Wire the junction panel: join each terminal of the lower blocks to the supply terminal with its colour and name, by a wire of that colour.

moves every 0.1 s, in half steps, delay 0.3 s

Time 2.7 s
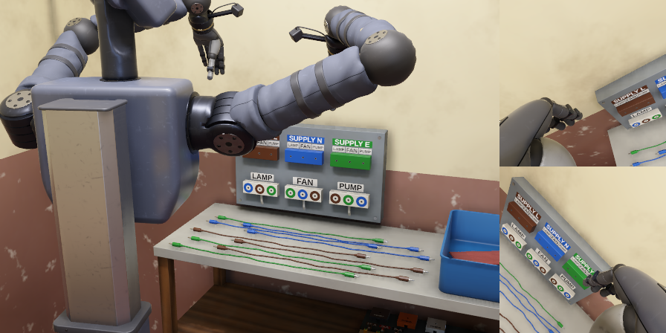C515 R552554596500600500519500598096t515488623i521606624m504606625r487607622l472604602e559518493 L476541643500600500481500402096t515512623i521394624m504394625r487393622l472396602e392514619

hold
Lm500502500
R500500500 Li498500500m500519499r500511501l500502501
Li496500500m500544485r500542494l502524507
Li495500500m502555462r502564467l506554496
Lm502542456r503552448l507562468
Li498500500m502519468r502523455l504538454
Lr501503475l502512463
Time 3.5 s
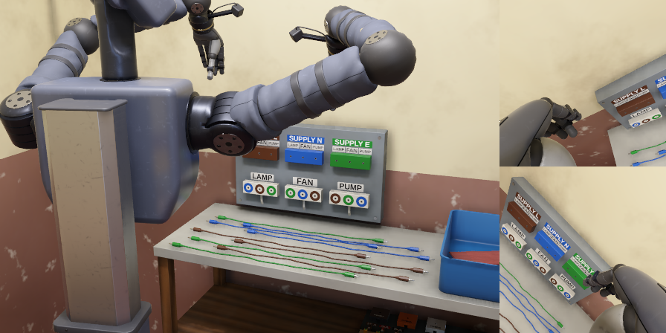C515 R552554596500600500519500598096t515488623i521606624m504606625r487607622l472604602e559518493 L476541643500600500481500402092t515512623i519394624m504415623r487409622l472402605e392514619

Lm500501494l500499483
Lm500500496r500500498
Rm500498500 Lr500500498
Ri498500500m500481499r500489501l500498501 Lm500500498r500500499
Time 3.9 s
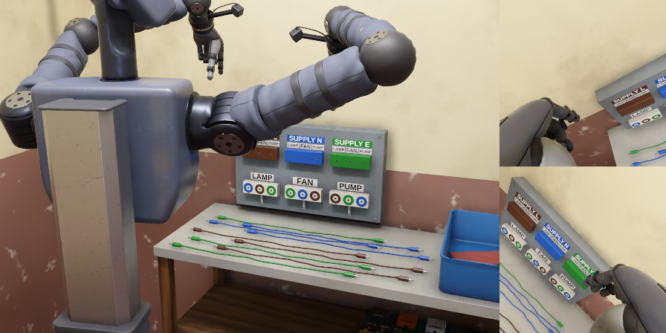C515 R552554596500600500519500598096t515488623i521606624m504606625r487607622l472604602e559518493 L476541643500600500481500402072t515512623i516395624m506457578r490460568l478461563e392514619

Ri496500500m500456485r500458494l502476507 Ll501500499
Ri495500500m502444462r502436467l506446496
Rm502458456r503448447l507438468
Ri498500500m502482468r502476456l504462454
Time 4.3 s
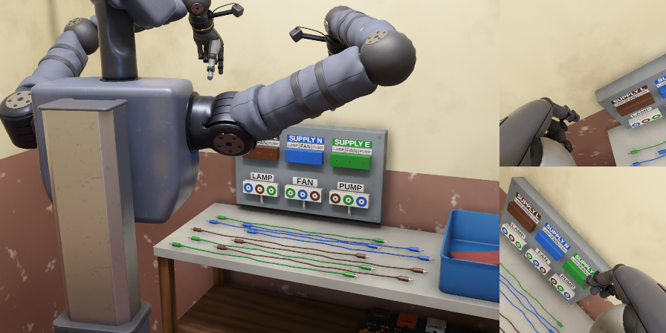C515 R552554596500600500519500598096t515488623i521606624m504601625r487604622l472604603e559518493 L476541643500600500481500402072t515512623i516394624m506457575r490460566l478461560e392514619

Rm501496486l502488462
Rm500499494l500500484
Rt500501500i500499500m500500496r500501495l501500494 Lt500499500i500501500
R494508503t500509501i500491501m500500497 L490510499t500491502i500509502
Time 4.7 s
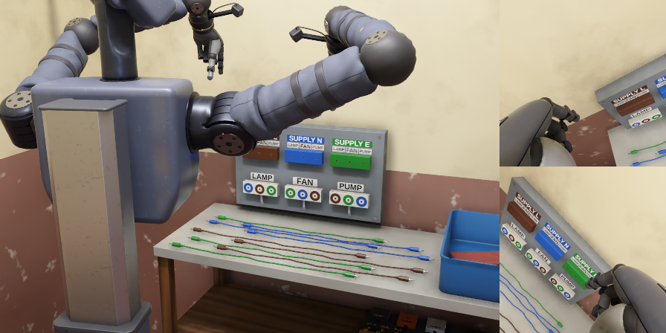C515 R552554596500600500519500598072t515488623i516604624m506544582r490539575l478538577e559518493 L476541643500600500481500402072t515512623i516394624m506457574r490460566l479461560e392514619

R485520506t500513501i500488501 L477524497t500489501i500512501
R471538512t500514499i499485495r500500499 L459544497t500486500i500515496
R458552517t500512494i500486490 L443562497t500488495i500512492
R452564520t500513486i501486483 L435574496t499489490i500514483
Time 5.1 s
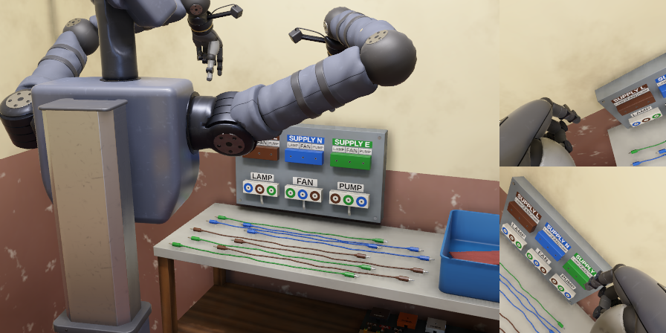C515 R552555596500600500519500598068t515490624i516602625m506544575r490540567l479539560e559518493 L475542642500600500481500402068t515510624i516397625m506457574r490460566l479461560e392514619

R448568521t500511484i501489487 L433578496t500488483i500512486
R450566520t501511488i501490493 L433576496t501490486i501510491e429538509
R454564518t501512494i501490498 L435574494t501489492i501510498e430534503
R464552515t501510498i501489500 L447564495t501490497i501512500
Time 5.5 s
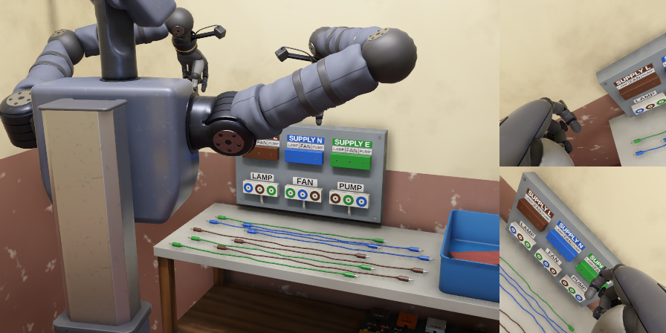C515 R543568600500600500519500598036t515511615i516579611m506544575r490540566l479539559e561517497 L463556642500600500481500402038t515491618i516420613m506457574r490460566l479461560e380521623

R473536509t501511499i500495500 L461546495t501488499i500505500
R485520506t501507500i501495500 L477526497i501505500
R494508503 Lt501494500
Rt500498499i501492497m500500498r500500499 Lt500504500i501505499
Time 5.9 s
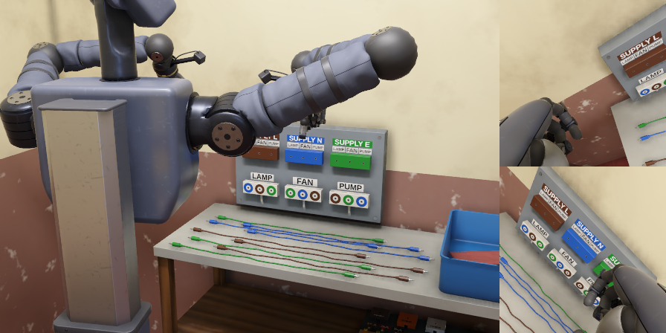C515 R534579603500600500519500598019t517523606i517568608m506544575r490540566l479539559e564517507 L451570641500600500481500402020t516479607i517431608m506457574r490460566l479461560e365529625

Rt500498500i500499500m500500499 Lt500497497i502512495m500500498r500500497l500500498
Rt500501499i500497499 Lt500499500i499500500m500499500r500500499l500500501
Rt500502501i499503502m500500501 L498500500i499497501m500500501r500500501l500500501
Rt500504499i500497499m500499500 L498504500500502500500l500500501
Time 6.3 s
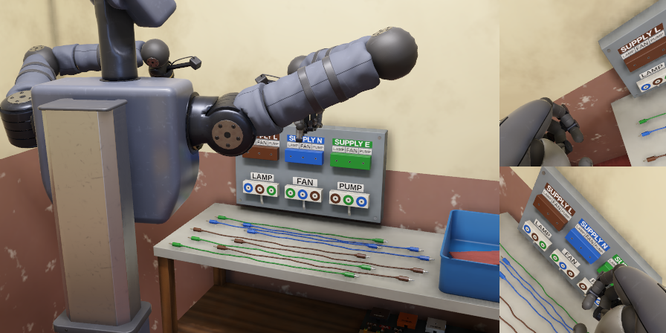C515 R532582604500600500519500598009t517529606i518563607m506544574r490540566l479539559e565518509 L448573641500600500481500402010t517471606i518436608m506457574r490460566l479461560e362531625

Rt500501501i500502501m500500501 L500510502500506502500r500500501e499516504
L500518502502510504500e499526506
L500524502504512503500e499538508
Rt500499500 L500528502504514503500e495548509
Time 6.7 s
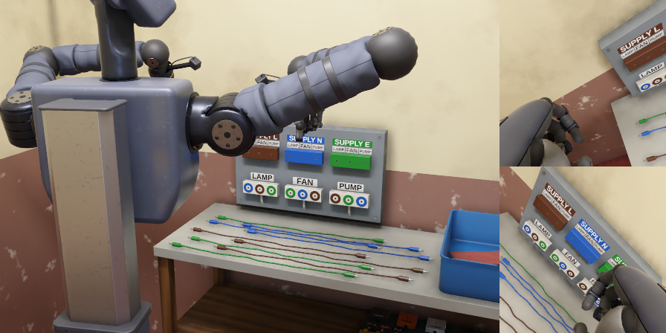C515 R532582604500600500519500598008t517530606i518562607m506543574r490540566l479539559e565518509 L448573641500600500480500402008t517470606i518437608m506457574r490460566l479461560e362531625

L498534502505516505500e495558509
L496540502507518505500e495572507
L494544503507520507500e495580505
L492546503509520507500e494586499
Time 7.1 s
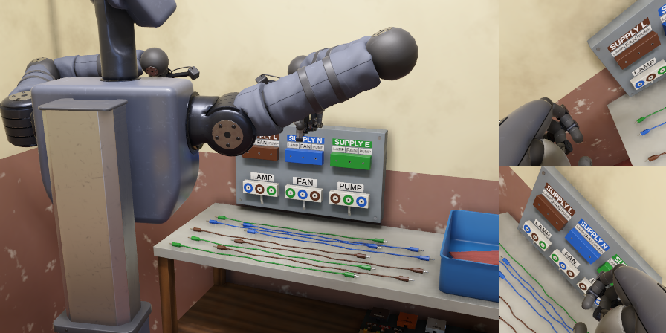C515 R532582604500600500519500598008t517531607i518563608m506544574r490540566l479539559e565518509 L448579641497600503470502405008t517470606i518436608m506457575r490460566l479461560e362539626

Re498496498 L488548504509518507500e489590493
L484550502511516507500e488596485
L478550501511514509500e487594479
L472552502511512511500e484596472
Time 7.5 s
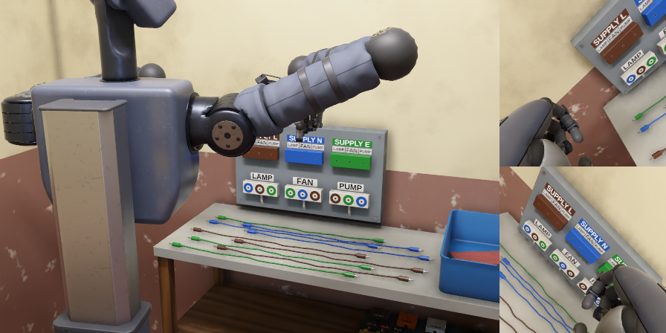C515 R532582604500600500519500598009t517530607i518563608m506544574r490540566l479539559e564518509 L447589642493599510457505410008t517470606i518436608m506457575r490460566l479461560e361556627

L468552502511510511500e483596464
L462552501512508513500e482594456
L453550498512506515500e481590448
L449546494512502517500e481582444
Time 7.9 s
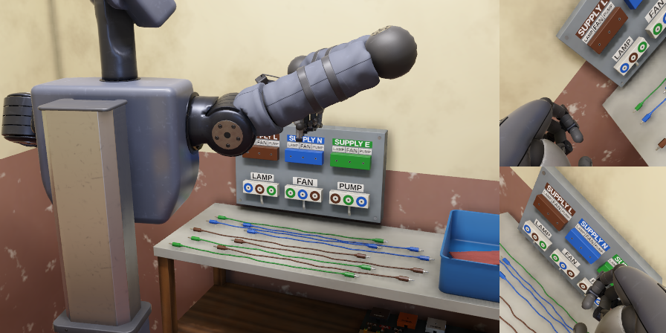C515 R532582604500600500519500598009t517530607i518563608m506544574r490540566l479539559e564517509 L441600643488597518447509416008t517470606i518436608m506457575r490460566l479461560e358576623

L445546493510500517500e480572442
L442544491508498519500e480564440
L442540489507496519500e482558440
L444534487505496520500e482550442
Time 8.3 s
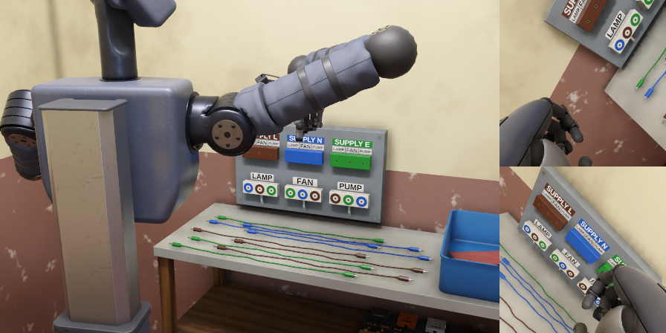C515 R532582604500600500519500598009t517530607i518563608m506544574r490540566l479539559e564517509 L431610643478594527443510418008t517470606i518436608m506457575r490460566l479461560e353596612

L446530487505496520500e483542446
L448526486504496518500e483534450
L454522486502496516500e486528455
L462518487502496514500e489520463
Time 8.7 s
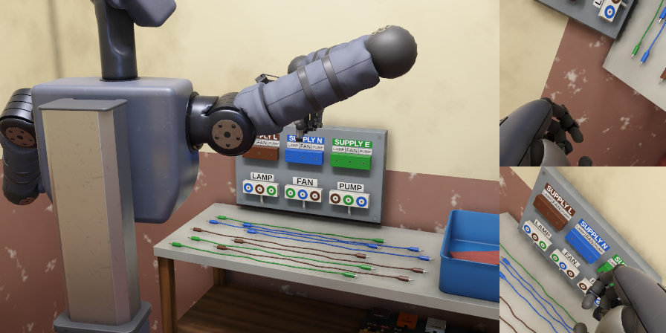C515 R532582604500600500519500598009t517530607i518563608m506544574r490540566l479539559e564517509 L418618641464588530444506417008t517470606i518436608m506457575r490460566l479461560e349608599

L470514490502496512500e492514473
L479508495501498508500e495510480
L490504497
hold
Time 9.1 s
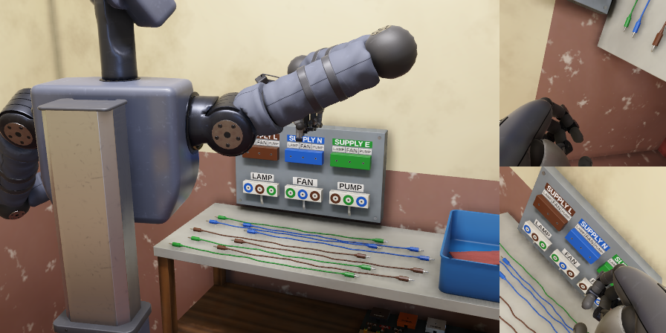C515 R532582604500600500519500598009t517530607i518563608m506544574r490540566l479539559e564517509 L409622638455584531446502416008t517470606i518436608m506457575r490460566l479461560e346614589

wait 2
R500502500
R504504499 L500500498
R508510499499498496500e508518501
R512518498499496494500e514532502
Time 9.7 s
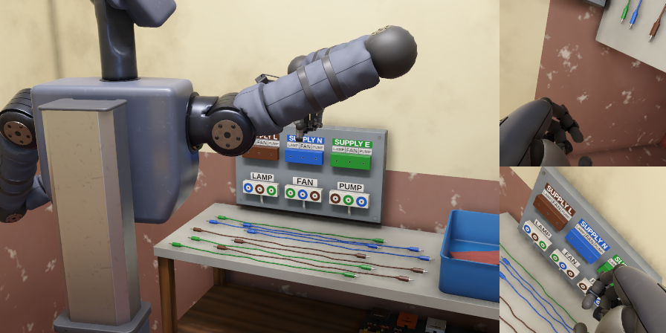C515 R532582604500600500519500598009t517530607i518563608m506544574r490540566l479539559e564517509 L406623638452582531447500416008t517470606i518436608m506457575r490460566l479461560e345616586

R516528498497496492500e519542504
R520534499499494490500e519552506
R520542501498494488500e523564507
R518548502496492488500e522574513
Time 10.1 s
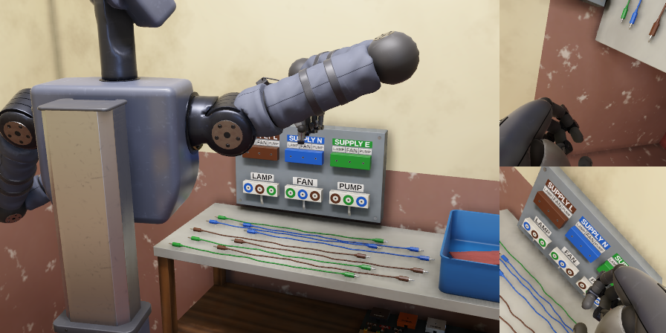C515 R534584604502600500518500598009t517530607i518563608m506544574r490540566l479539559e566521509 L406623637452582531446500416008t517470606i518436608m506457575r490460566l479461560e345616586

R516556502496490486500e520584514
R513560504498490484500e516594516
R507562507498490482500
R497564510495490480500
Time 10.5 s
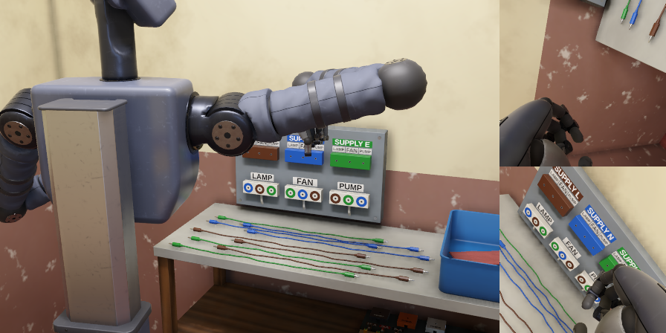C515 R538593604510599498513501599009t517530607i518563608m506544574r490540566l479539559e571534511 L406623637452582531446501416008t517470606i518436608m506457575r490460566l479461560e345616586

R489564511495488480500e498618533
R480562515497488480500
R470556518499488480500
R460552519500490482500
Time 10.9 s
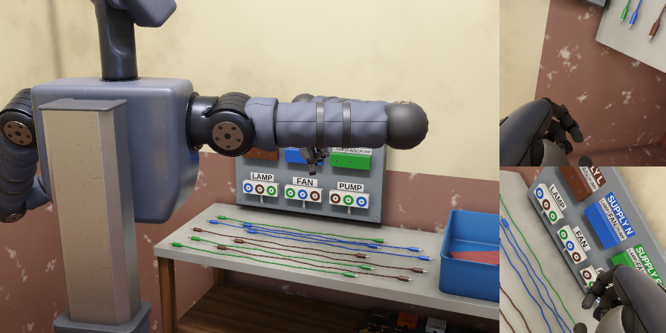C515 R540606605523597497505502600009t517530607i518563608m506544574r490540566l479539559e573556516 L406623637452582531446500416008t517470606i518436608m506457575r490460566l479461560e345616586

R454544520500490482500e461608545
R446536519502490482500e453604544
R440530518502490484500e447594545
R438520518502492486500e443584546
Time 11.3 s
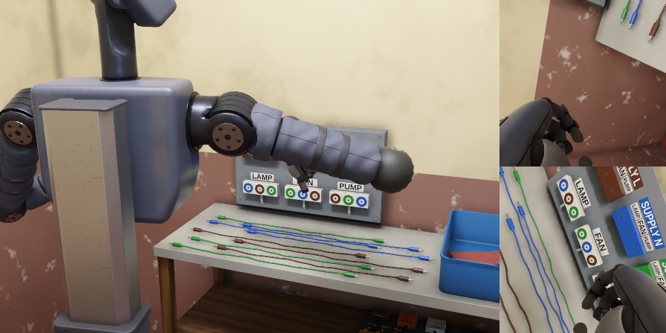C515 R535619609536593498497504600009t517530607i518563608m506544574r490540566l479539559e570580524 L406623637452582531447500416008t517470606i518436608m506457575r490460566l479461560e344615586

R437512514504494485500e439574544
R439504512504494487500e441564542
R441500510503496490500e442556538
R444496507503496492500e444546535
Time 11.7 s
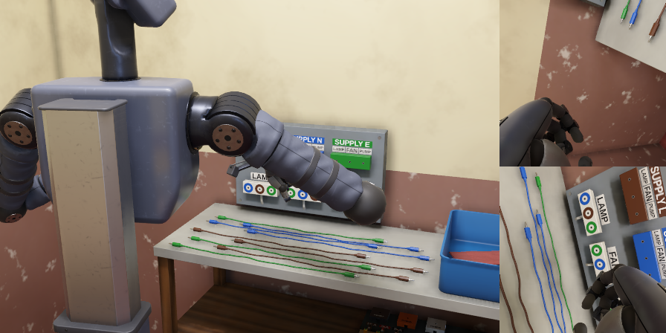C515 R523625613547588501490504599009t517530607i518563608m506544574r490540566l479539559e558600534 L406623637452582531447500416008t517470606i518436608m506457575r490460566l479461560e345616586

R452492504503498494500e449536529
R460492503503498496500e457530524
R468492502503498496500e466522518
R476494501e473514513
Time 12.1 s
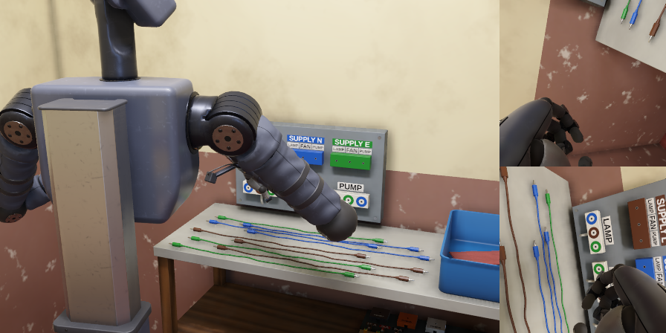C515 R510625616554584506487502599009t517530607i518563608m506544574r490540566l479539559e546613542 L406623637452582531447501416008t517470606i518436608m506457575r490460566l479461560e345616586

R486496500
L500500500
hold
R500500500
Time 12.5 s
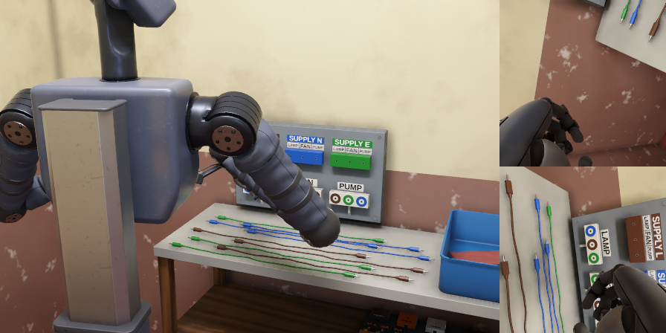C515 R503623617557582508486500599009t517530607i518563608m506544574r490540566l479539559e538618547 L406623637452582531447500416008t517470606i518436608m506457575r490460566l479461560e345616586

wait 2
B500500498
B500500492
B500500484
B500500476
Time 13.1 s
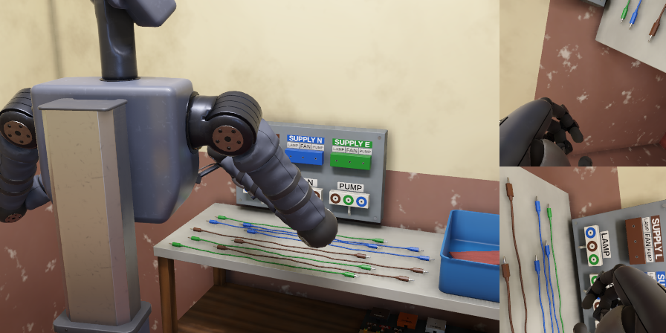C515 R503623617557582508486500599009t517530607i518563608m506544574r490540566l479539559e537618547 L406623637452582531447500416008t517470606i518436608m506457575r490460566l479461560e344615586

R502500498 L502500500 B500500468
B500500461
L502500500 B500500455
B500500449
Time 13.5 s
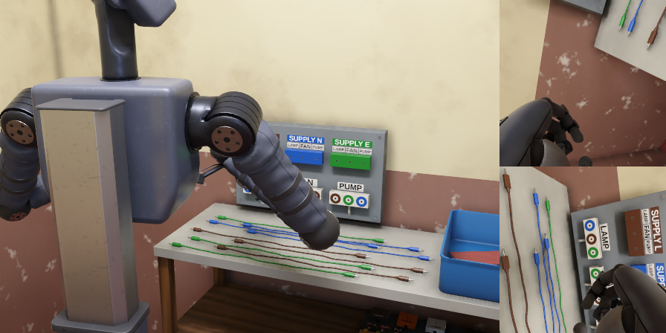C515 R506623614557582505490500600009t517530607i518563608m506544574r490540566l479539559e538618543 L410623638453582533443501418008t517470606i518436608m506457575r490460566l479461560e347615590

R502500500 B500500443
B500500438
L502498500 B500500433
R500500498 B500500429
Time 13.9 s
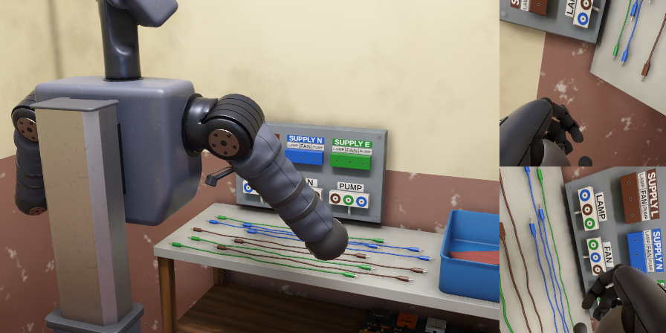C515 R517623605557582499501500600009t517530607i518563608m506544574r490540566l479539559e540618529 L424623640457582538434500425008t517470606i518436608m506457575r490460566l479461560e358616600

R500500498500502500500 B500500425
B500500422
B500500419
B500500417
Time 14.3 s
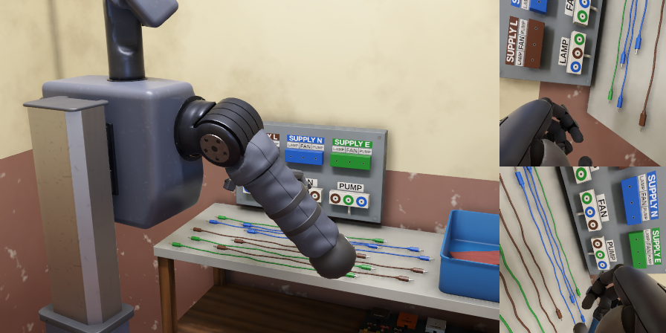C515 R534623584556582487523500597009t517530607i518563608m506544574r490540566l479539559e540618507 L451623639467582546419500441008t517470606i518436608m506457575r490460566l479461560e376616614

B500500416
L500500498 B500500416
B500500416
B500500417
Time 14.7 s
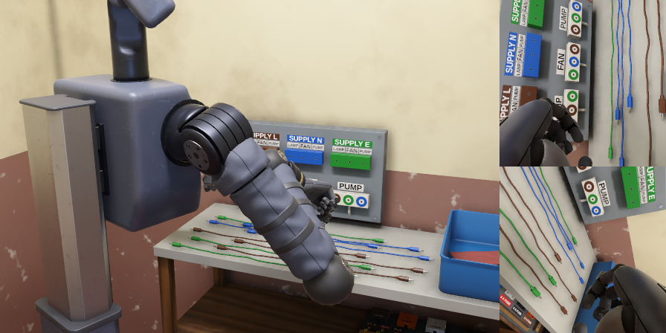C515 R546623558550582473547500588009t517530607i518563608m506544574r490540566l479539559e534618482 L479623631479582553408500462008t517470606i518436608m506457575r490460566l479461560e400616625

B500500418
B500500421
B500500424
B500500428
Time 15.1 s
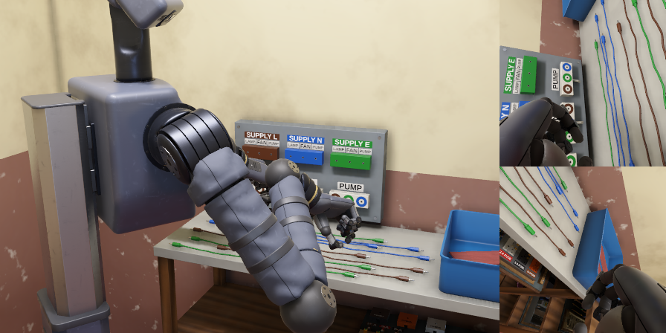C515 R552623528542582461567500574009t517530607i518563608m506544574r490540566l479539559e521618457 L506623616492582557401500486008t517470606i518436608m506457575r490460566l479461560e428616630

B500500432
B500500437
B500500442
B500500448
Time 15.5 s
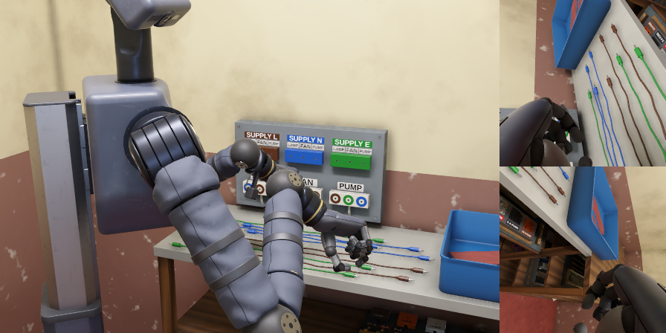C515 R552623504533582454581500559009t517530607i518563608m506544574r490540566l479539559e505618439 L524623599504582557400500507008t517470606i518436608m506457575r490460566l479461560e453616628

L500500502 B500500454
R500500502 B500500461
L498500502 B500500468
B500500475
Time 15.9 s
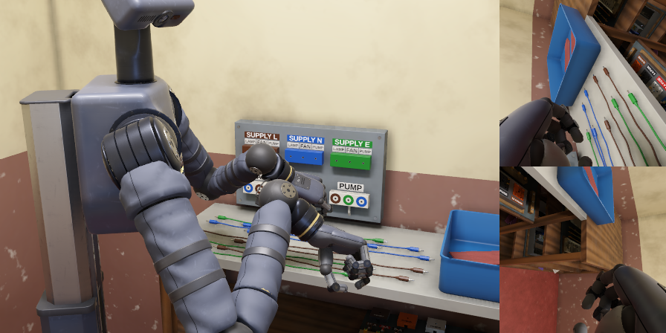C515 R546623480523582448591500541009t517530607i518563608m506544574r490540566l479539559e490618427 L539623579516582555404500527008t517470606i518436608m506457575r490460566l479461560e472616623

B500500482
R500500502500498500500 L500500502 B500500490
B502500497
B512500500
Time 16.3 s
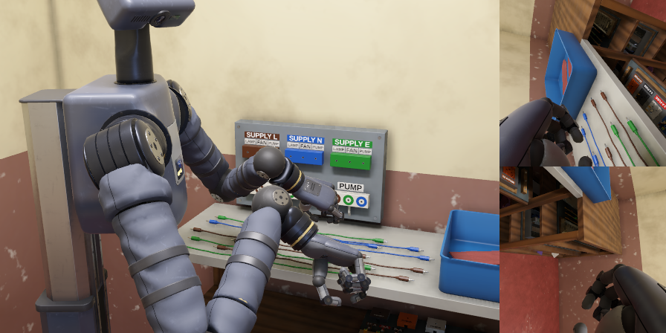C515 R542623469518582446595500531009t517530607i518563608m506544574r490540566l479539559e480618422 L544623568521582553407500537008t517470606i518436608m506457575r490460566l479461560e482616618

B526500501
L506504499500500502500 B540500501
B551500500
B557500500
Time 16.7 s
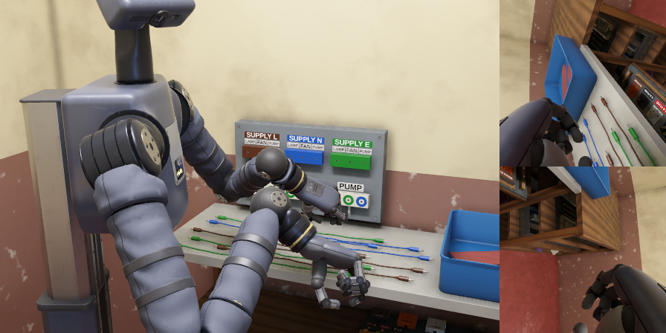C515 R541623467517582446595500531009t517530607i518563608m506544574r490540566l479539559e480618421 L545623566522582553408501538008t517470606i518436608m506457575r490460566l479461560e486615618

B558500500
L498498500 B555500500
B547500500
B536500500
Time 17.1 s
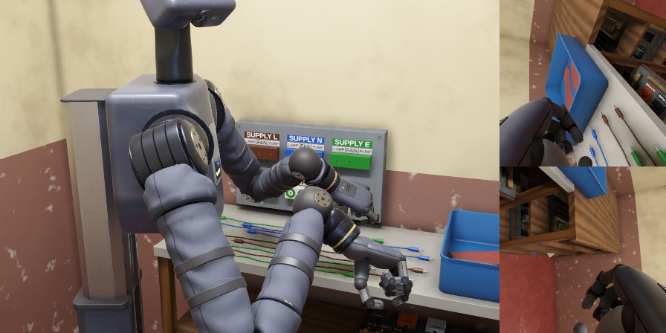C515 R563623467517582446595500531009t517530607i518563608m506544574r490540566l479539559e500618421 L567623566522582553408500538008t517470606i518436608m506457575r490460566l479461560e506615617

B521500500
B507500501
B500500506
L492496501 B499500514
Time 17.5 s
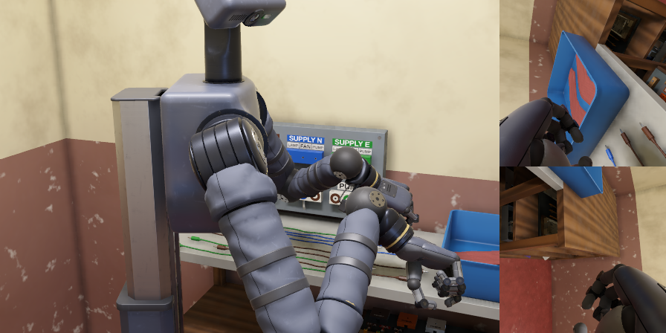C515 R585624466517582446595501531009t517530607i518563608m506544574r490540566l479539559e521618420 L589624565521582553408500538008t517470606i518436608m506457575r490460566l479461560e527615617

B500500523
R506502503 B500500531
L502502504 B500500539
B500500547
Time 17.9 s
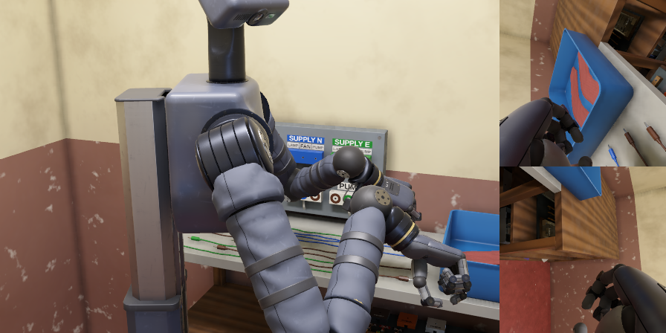C515 R586623468519582446595500532009t517530607i518563608m506544574r490540566l479539559e525618421 L588623567521582553407500537008t517470606i518436608m506457575r490460566l479461560e527615617

B500500553
L498500500500498500500 B500500559
B500500564
R502500502 B500500570
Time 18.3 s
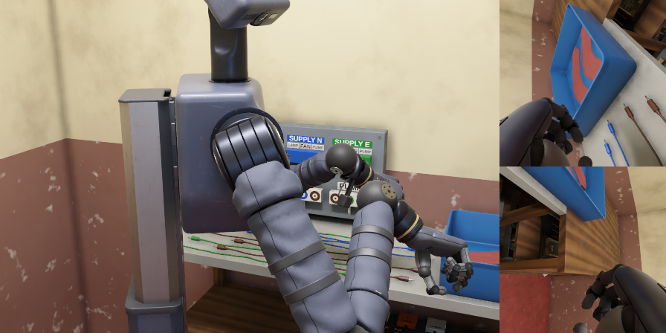C515 R592623481524582448590500543009t517530607i518563608m506544574r490540566l479539559e536618427 L582623580515582555403500526008t517470606i518436608m506457575r490460566l479461560e515615623

B500500574
B500500578
B500500580
B500500582
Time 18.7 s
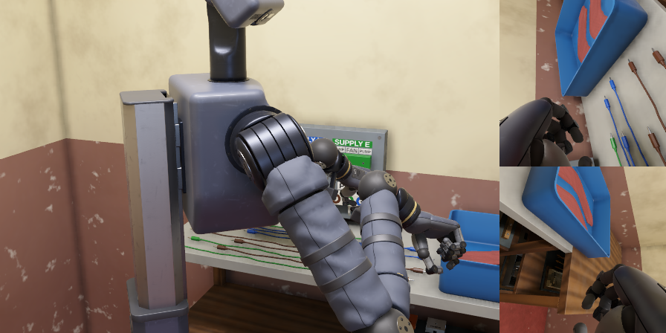C515 R596623500532582453582500557009t517530607i518563608m506544574r490540566l479539559e552618440 L571623596505582557400500509008t517470606i518436608m506457575r490460566l479461560e495616628

L500498500 B500500583
L498498500 B500500584
B500500583
B500500581
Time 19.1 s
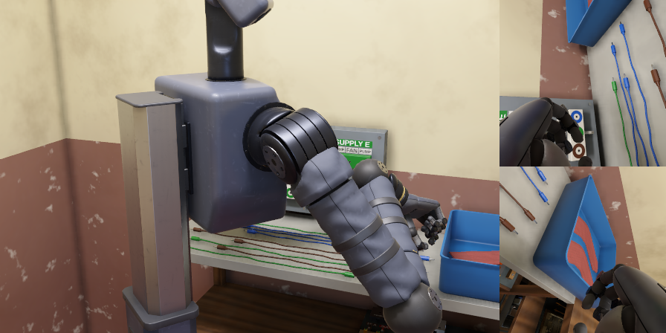C515 R597623532544582463564500577009t517530607i518563608m506544574r490540566l479539559e568618460 L547623618490582556402500482008t517470606i518436608m506457575r490460566l479461560e468616629

L500500500 B500500579
B500500576
B500500572
B500500566
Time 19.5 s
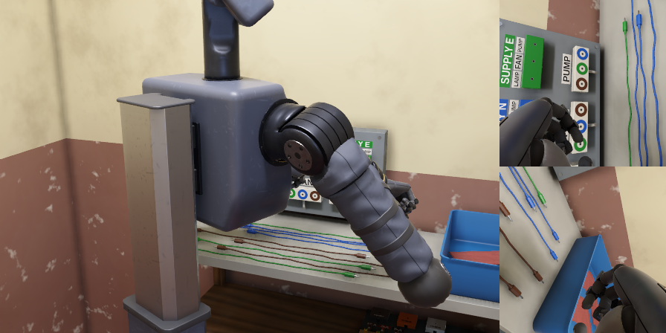C515 R589623561551582475543500590009t517530607i518563608m506544574r490540566l479539559e580618484 L520623632476582552409500458008t517470606i518436608m506457575r490460566l479461560e441615623

B500500561
R500500498 B500500555
L502500498 B500500549
B500500541
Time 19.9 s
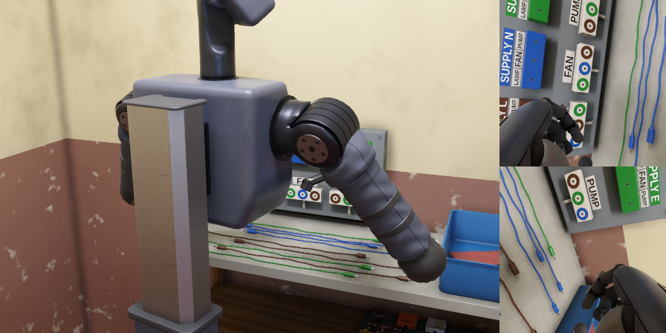C515 R577623585556582487523500597009t517530607i518563608m506544574r490540566l479539559e585618508 L494623639465582545420500440008t517470606i518436608m506457575r490460566l479461560e419615612

L502500500 B500500534
R502500498 B500500526
B500500518
R502500498 L502498500 B500500509
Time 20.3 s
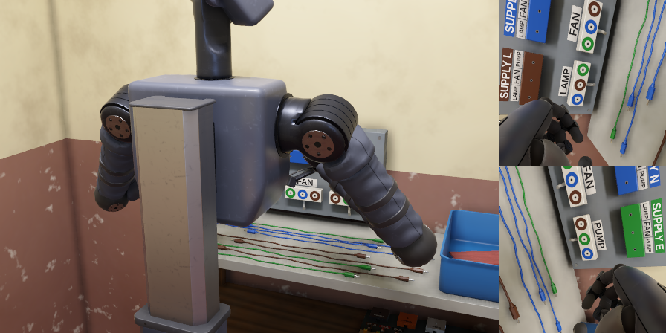C515 R567623597557582495509500600009t517530607i518563608m506544574r490540566l479539559e585618524 L478623640460582540429500429008t517470606i518436608m506457575r490460566l479461560e406616603

hold
R502500500 L502500500
hold
L500500500500502500500
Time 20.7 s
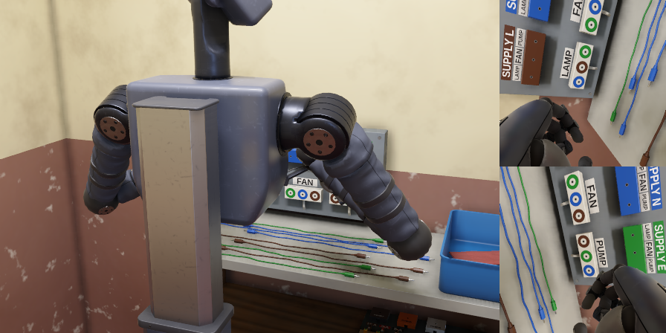C515 R562623603557582499502500600009t517530607i518563608m506544574r490540566l479539559e585618530 L469623639457582537435500424008t517470606i518436608m506457575r490460566l479461560e401616598

hold
hold
hold
R521504503501504506500 L502506514498498496500
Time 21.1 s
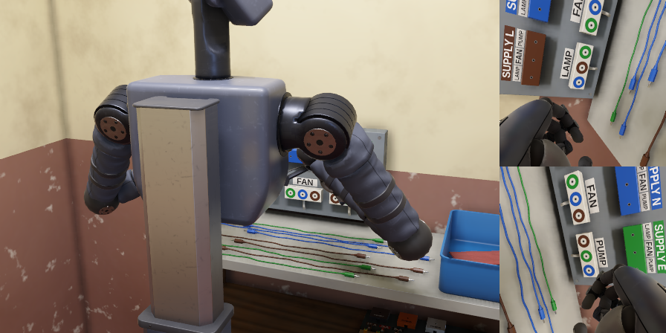C515 R562623603557582499502500600009t517530607i518563608m506544574r490540566l479539559e585618529 L469623639457582538434500425008t517470606i518436608m506457575r490460566l479461560e401616598

R543510507504508512500 L504512530495494491500
R570516511504510518500 L506520550492490485500
R588520513505514524500 L508526563490488481500
R599524514507516525500 L509530571489486479500
